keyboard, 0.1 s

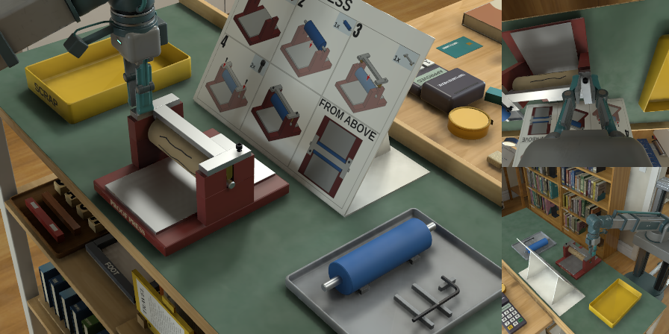R -169 688 1085, 0 100 0, -55 0 84, 16. Base. Camera 832, 0 60 80, 100 0 0

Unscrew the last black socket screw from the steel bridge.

> e12
